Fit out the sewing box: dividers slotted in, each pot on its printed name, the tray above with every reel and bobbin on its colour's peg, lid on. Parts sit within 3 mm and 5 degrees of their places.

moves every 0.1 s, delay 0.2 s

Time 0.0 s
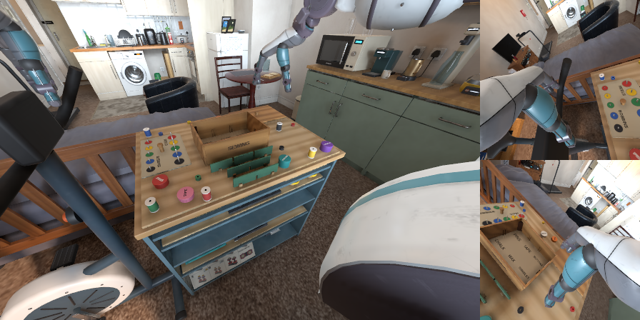C540 R527545408500600499427500569119t521486652i530630654m506630655e633488318 L385532346499600500573501432119t522514652i530370654m506370654e369521227

hold
R500498500 L500498500
R500493500e505506504 L501493500e502507506
R501487500e507508506 L501486499e504508509
R501482500e507504506 L501481500e505503509
R501478499500500500500e505499506 L501477500500500501500e506498509
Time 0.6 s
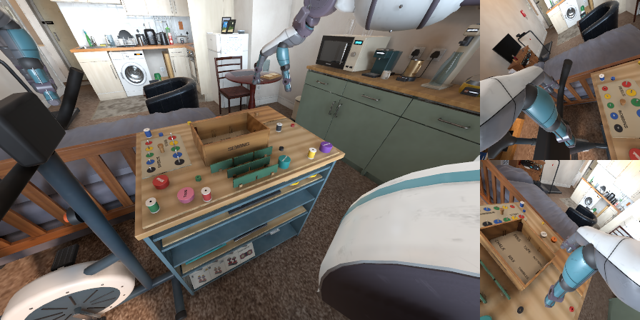C540 R527545408500600499427500569119t521486652i530630654m506630655e634491319 L385531347500600500573501432119t522514652i530370654m506370654e370524228

R500473499e504495506 L500474500e507493509
R500475500e503493505 L499476499e506490507
R500480500500500500500e502492504 L500480500e505490505
R500483500e502491503 L500483500e505490504
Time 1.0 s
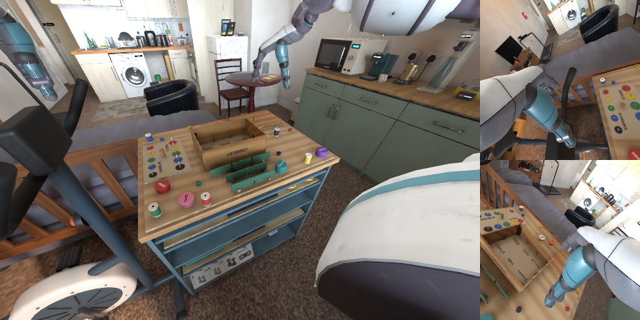C540 R525543409499600500427500569119t521486652i530630654m506630655e635499323 L383529348499600501573501432119t522514652i530370654m506370654e370531233

R500481500e502490504 L500482501e505489503
R500479500e502489504 L500478500e505486503
R500478500e501489504 L501478500e505485503
R500480500e501490503 L501480500e505487503
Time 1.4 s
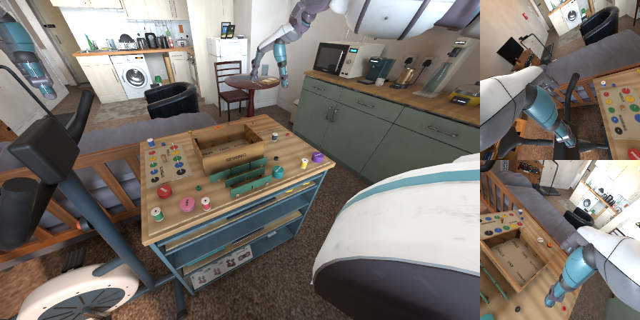C540 R524543411499600500427500569119t521486652i530630654m506630655e634503325 L382529349499600501573501432119t522514652i530370654m506370654e371535236

R500482500e501490503 L500482500e505489503
R500481500e502490503 L499480500e505487503
R500479500e502489503 L500479500e505486503
R500480500e501489504 L501479500e506486503
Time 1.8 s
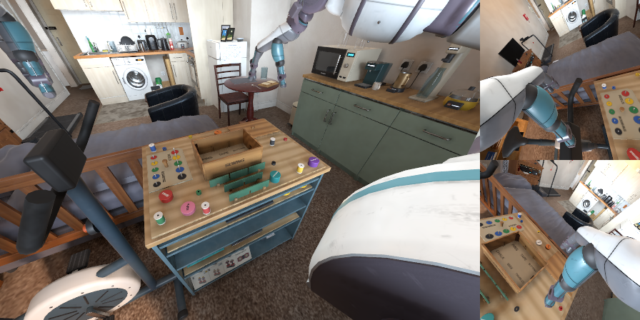C540 R522543412499600500427500569119t521486652i530630654m506630655e633507328 L380529351499600501573501432119t522514652i530370654m506370654e372538239

R500479500e501489504 L501480500e506486502
R500479501e501490504 L500479500e506485502
R500482501e501491504 L499482500e507488502
R499483500e501492505 L499483501e508489503
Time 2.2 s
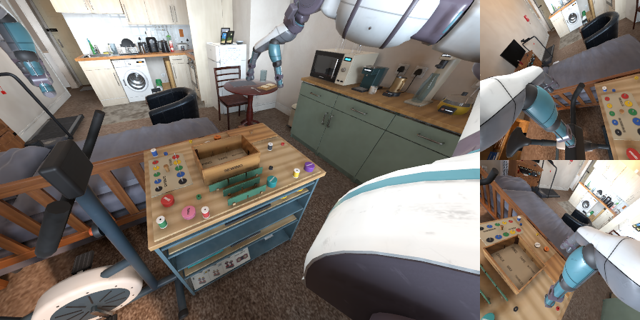C540 R521543414499600500427500569119t521486652i530630654m506630655e631513332 L378529352499600501573501432119t522514652i530370654m506370654e372541242

R500485500e501492504 L500486501e508491502
R500491500e501495504 L500492501e508497503
R499498501 L499500501e507505504
R499501501 L499503501e504507504
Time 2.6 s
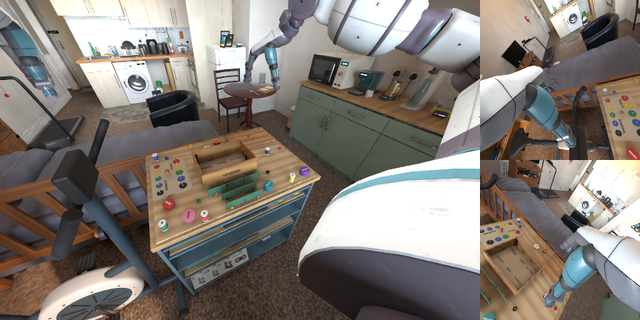C540 R518546417499600499427500569119t521486652i530630654m506630655e629519337 L376532355499600501573501432119t522514652i530370654m506370654e373546246

hold
R500498500500500500500 L500498500500500500500
hold
hold
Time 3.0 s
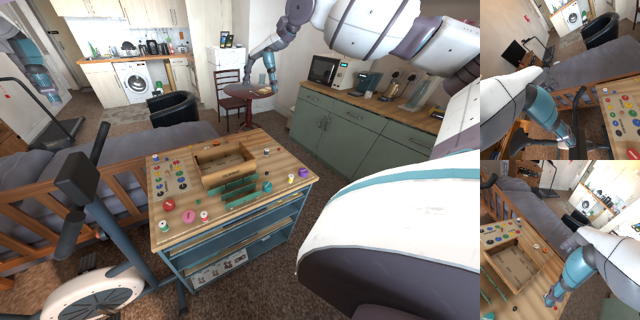C540 R517548417500600499427500569119t521486652i530630654m506630655e629520338 L375535356499600500573501432119t522514652i530370654m506370654e375550248

hold
R499501500
R498502499e500506502
R498504499499501501500
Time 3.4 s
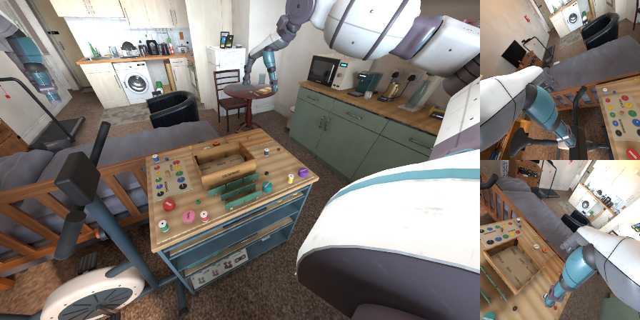C540 R517548418500600499427500569119t521486652i530630654m506630655e628520338 L375535356499600500573501432119t522514652i530370654m506370654e374550248

R497506499498501501500
R497507498498500501500e499509503
R495509498498500501500e499512504
R493511497498501502500e498513505
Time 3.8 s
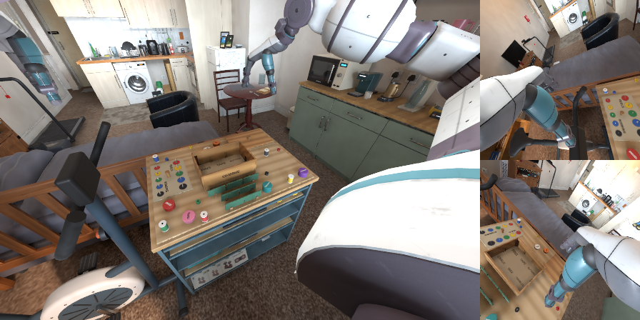C540 R516551417499600497428501569119t521486652i530630654m506630655e628522339 L375535356499600500573501432119t522514652i530370654m506370654e374550248

R491512497498501502500e498514505
R490513496497500502500e497516506
R488514495497500502500e496518507
R485513494497500502500e493517509
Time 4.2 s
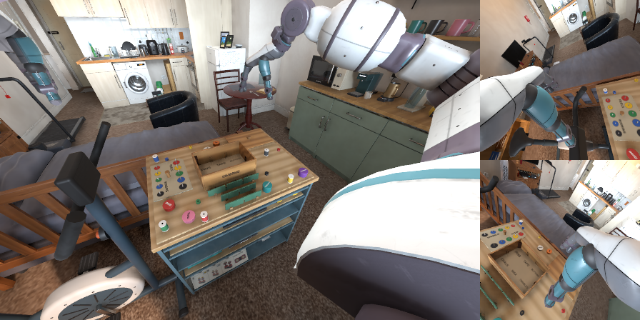C540 R512555415496600494428501570119t521486652i530630654m506630655e627528341 L375535356499600500573501432119t522514652i530370654m506370654e374550248

R482514492497500502500e493517509
R479515491497500502500e491517510
R476513490497499503500e489516512
R474514489496499502500
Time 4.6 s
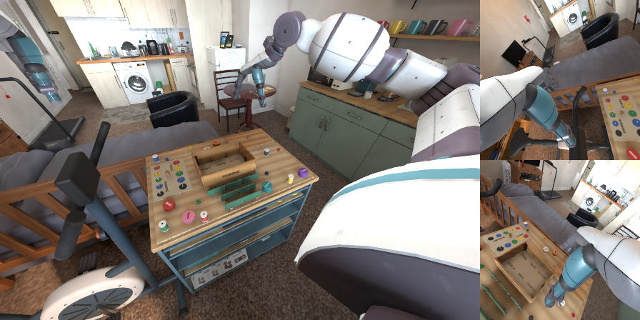C540 R505562412493599490428502570119t521486652i530630654m506630655e625535344 L375535356499600500573501432119t522514652i530370654m506370654e374550248

R473512488497499502500
R470512486497498502500e484516514
R468509485498498502500e482513514
R466507484498498501500e481510515
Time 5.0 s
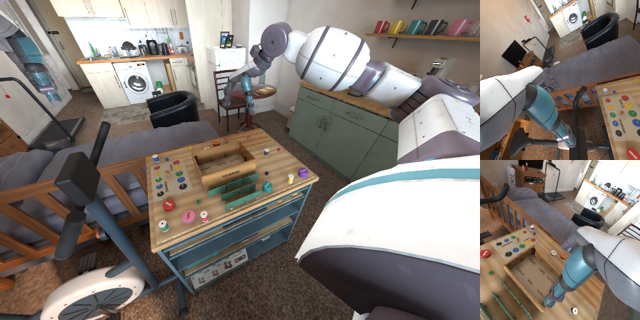C540 R494567407490598485427503568119t521486652i530630654m506630655e619543349 L375535356499600500573501432119t522514652i530370654m506370654e374550248

R465506482498498501500e478508515
R461504479499497501500e476508516
R461501478500496501500e476504515
R463503478500497500500e474503515
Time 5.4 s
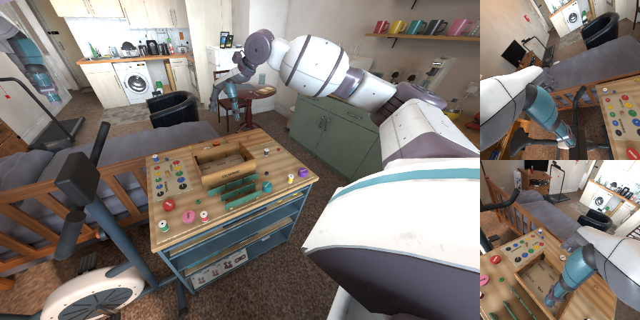C540 R479570399489598481425504566119t521486652i530630654m506630655e611548355 L375535356499600500573501432119t522514652i530370654m506370654e374550248

R464499477500497500500e475500514
R465498477500497500500e475497513
R467497477501497500500e475495512
R468496476502496499500e474493512
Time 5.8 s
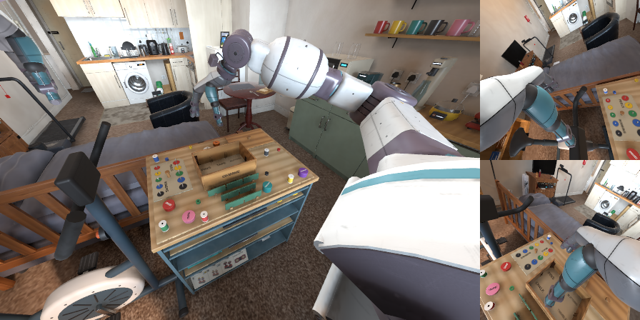C540 R463570390490598481422504562119t521486652i530630654m506630655e600549362 L375535356499600500573501432119t522514652i530370654m506370654e374550248

R470496476503496499500e474491511
R471495477503497499500e475489510
R473494478503498499500e475488509
R476494478503498499500e477487508
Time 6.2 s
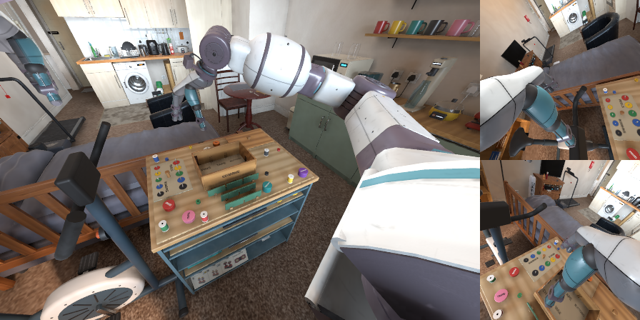C540 R450569380493598484419504558119t521486652i530630654m506630655e588546367 L375535356499600500573501432119t522514652i530370654m506370654e375550248

R479494479503497499500e478485506
R481494481504497499500e479484505
R483493483504498499500e482481503
R485496484503499498500e481484503
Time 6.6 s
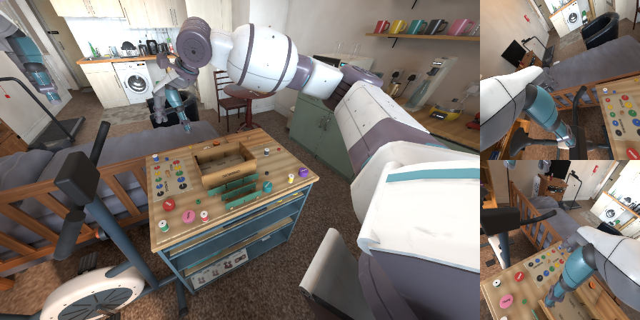C540 R440566371495599488417503555119t521486652i530630654m506630655e578540371 L375534356499600500573501432119t522514652i530370654m506370654e375550248

R486493486504499499500e483483502
R489500486503499498500e485487502
R490495489503499499500e488486501
R492495491503499500500e490487500
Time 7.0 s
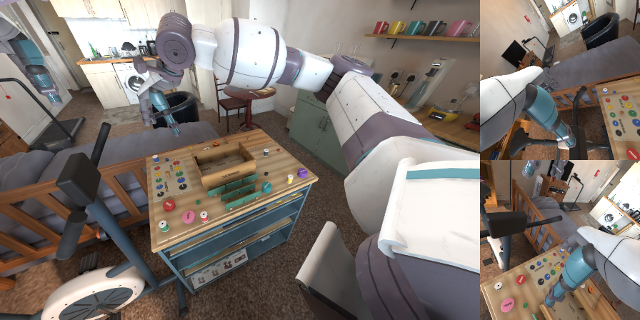C540 R433566365498600494416502554119t521486652i530630654m506630655e570534373 L374536356499600500573501432119t522514652i530370654m506370654e374550248

R494498492503499499500e492492501
R495496494e492491500
R496498495502500500500e495493500
R497497497
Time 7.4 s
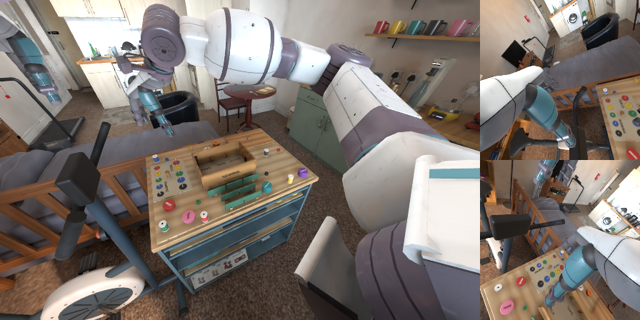C540 R430563361500600498415501553119t521486652i530630654m506630655e566528373 L375535356499600500573501432119t522514652i530370654m506370654e374550248

R499500498
hold
hold
hold
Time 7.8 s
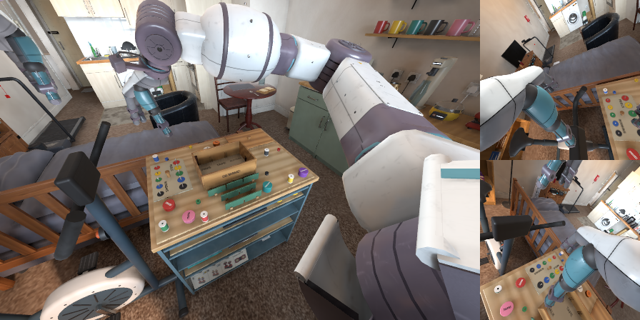C540 R430562360499600500415500553119t521486652i530630654m506630655e564526372 L375535356499600500573501432119t522514652i530370654m506370654e375550248

hold
R500492500
R502485500500500499500
R513494503500503499500
R525510507500507500500t500501501i500499501m500498500
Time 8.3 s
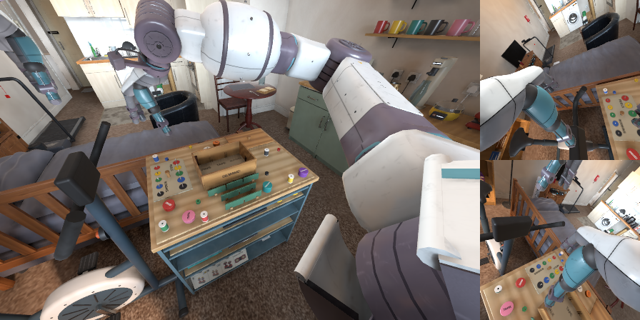C540 R430560360499600500415500553119t521486652i530630654m506630655e564526372 L375535356499600500573501432119t522514652i530370654m506370654e375550248

R534524510500509500500t500505501i500495501m500495500e533511495
R537531511500509500500t500508501i500492501m500492500e537512493
R536535511500509500500t500511501i500491500m500490500
R535535510500509499500t500512501i500495499m500489500
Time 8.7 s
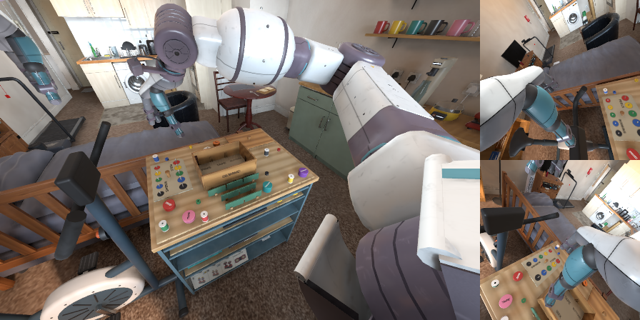C540 R441565363500600500421500561117t521489652i530624655m506627654e573528371 L375535356499600500573501432119t522514652i530370654m506370654e374550248

R535534510500509499500i500497498m500489500
R536535510500510499500t500504499i500496499m500489500
R536535511500510499500t500501498i500493499m500489500
R536534511500509500500t500504499i500491500m500489500
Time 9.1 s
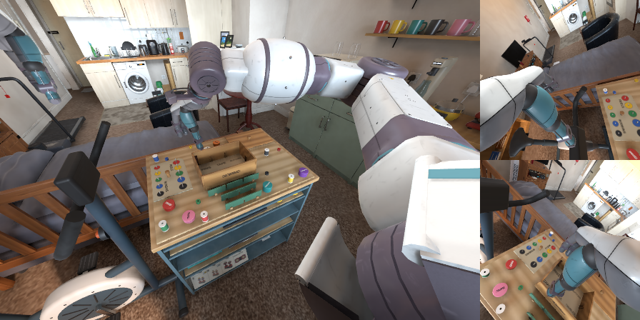C540 R456580367500600500430500571092t522503655i530616655m506614654e588534367 L375534356499600500573501432119t522514652i530370654m506370654e375549248

R536534510500509500500t500508500i500490500m500489500
R536535510500509499500t500510500i500489500m500489500
R536535510500509499500t500511500i500489500m500489500
R535534511501509500500t500510500i500489500m500489500
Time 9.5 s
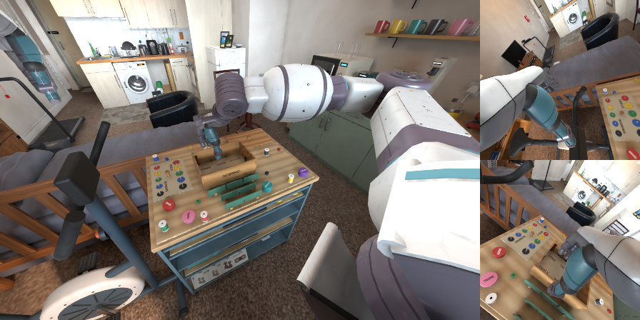C540 R472595372500600500441500581074t522508653i530605655m506600655e602541361 L375534356499600500573501432119t522514652i530370654m506370654e374549248

R533532510501509500500t500510500i500489500m500489500
R529528508500508499500t500510500i500489500m500489500
R519519506500505499500t500510500i500489500m500495500
R511511503500503500500t500510500i500495500m500496500
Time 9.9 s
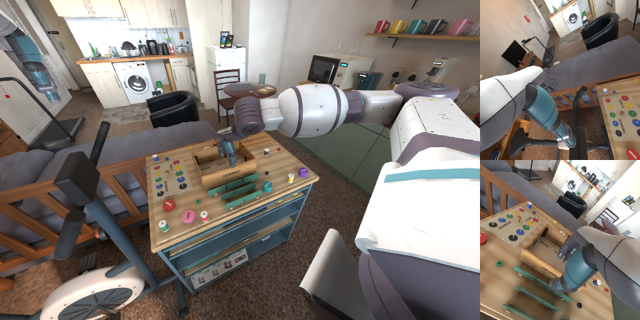C540 R486609376500600500452500588048t522520653i530591655m506586655e615545353 L375534356499600500573501432119t522514652i530370654m506370654e374549248

R505505502t500511500i500495500
R503503501t500505499i500495499m500496499
Rt500500499i500498500m500499500
Rt500501500i500499500
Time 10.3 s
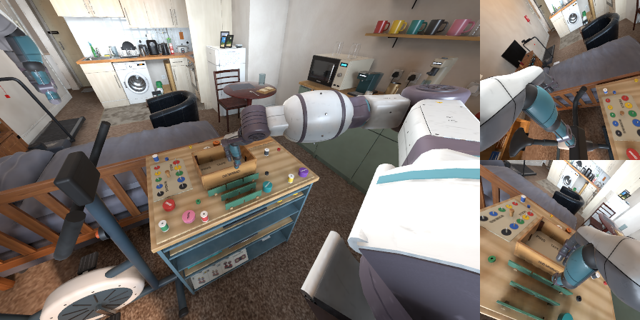C540 R491614378500600500455500590029t522532654i530582655m506581655e619546350 L375534356499600500573501432119t522514652i530370654m506370654e375549248

Rt500505500i500498500m500499500
Rt501513498i500492498m500497499
Rt500501500i500501500m500501500
Rt499498500
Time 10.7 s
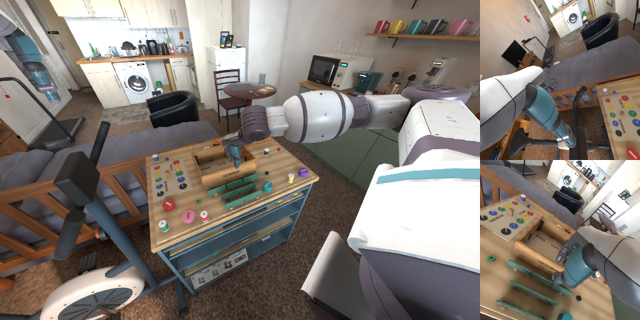C540 R491614378500600500455500590023t522536653i529579654m506579654e619546350 L375534356499600500573501432119t522514652i530370654m506370654e375549248

Rt499495501i500505501
hold
R499501500
R492503500
R483505499
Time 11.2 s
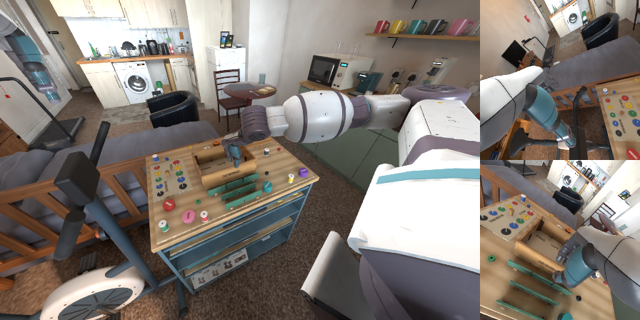C540 R491614378500600500455500590024t521536653i530580654m506580654e619546350 L375534356499600500573501432119t522514652i530370654m506370654e375549248

R470509499500501500500e468496523
R459513499e456498528
R455514500e451500528
R458517498
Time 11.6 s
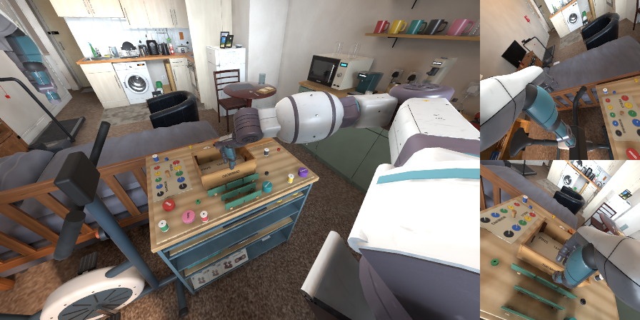C540 R484617377500600500456501590024t521536653i530580654m506580654e611546355 L375534356499600500573501432119t522514652i530370654m506370654e374550248

R468515499500500500500
R480517499
R490519499
R495519500
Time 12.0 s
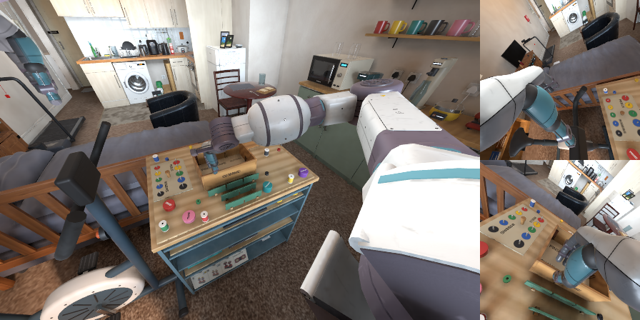C540 R467623377501600499456501590024t521536653i530580654m506580654e593547365 L375535356499600500573501432119t522514652i530370654m506370654e375550248

R498517500
R500514500
R500507500
hold
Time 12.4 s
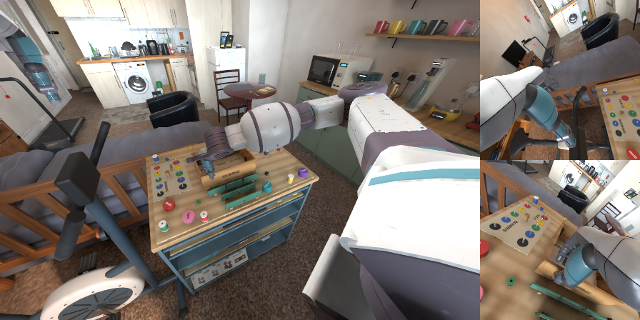C540 R464631377501600499456501590024t521536653i530580654m506580654e588549367 L375535356499600500573501432119t522514652i530370654m506370654e374550248

hold
Rt500501500i500499500m500499500
Rt500505500i500496500m500495500
hold
Rt500504500i500496500m500495500
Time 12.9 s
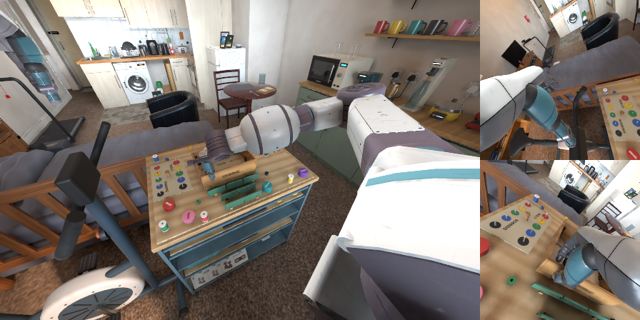C540 R464633377501600500456501590024t521536653i530580654m506580654e588550368 L375535356499600500573501432119t522514652i530370654m506370654e374550248

Rt500504500i500495500m500495500
Rm500495500
Rt500504500i500495500m500495500
Rt500504500i500495500m500495500
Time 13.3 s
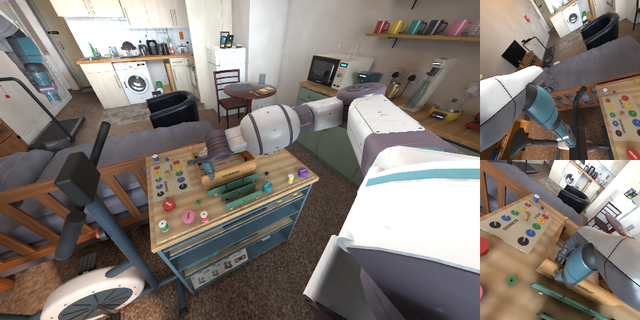C540 R464633377501600500456501590013t521541653i529575655m506574654e588550367 L375535356499600500573501432119t522514652i530370654m506370654e374550248

Rt500504500i500495500m500495500
Rt500499500i500495500m500500499
Rt500504499i500498499m500498499
Rt501511497i500495498m500496498
